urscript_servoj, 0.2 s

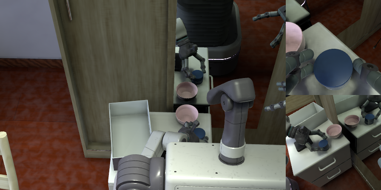R joints 33 53 -4 123 94 -69 65, 629 -228 315, 29 78 -55, 88 -45 -17, 126, tips 0 -75 146, 12 74 147, -12 74 147. L joints 22 15 -21 98 -152 42 -119, 639 40 49, 64 -44 -63, -65 -75 -14, 55, tips 0 37 145, 12 -35 146, -12 -35 146. Torso joints 63. Camera -511 167 1724, 63 6 -78, 5 -100 -3
servoj([0.5749, 0.9192, -0.0650, 2.1552, 1.6490, -1.1961, 1.1281]) # right
rq_move(0) # right
set_thumb([0.000, -0.075, 0.146]) # right
set_index([0.012, 0.074, 0.147]) # right
set_middle([-0.012, 0.074, 0.147]) # right
servoj([0.3861, 0.2576, -0.3600, 1.7138, -2.6575, 0.7335, -2.0824]) # left
rq_move(143) # left
set_thumb([0.000, 0.037, 0.145]) # left
set_index([0.012, -0.035, 0.146]) # left
set_middle([-0.012, -0.035, 0.146]) # left
set_torso([0.063])

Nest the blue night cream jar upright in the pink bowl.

rq_move(161) # left
set_thumb([0.000, 0.031, 0.145]) # left
set_index([0.012, -0.031, 0.146]) # left
set_middle([-0.012, -0.031, 0.146]) # left
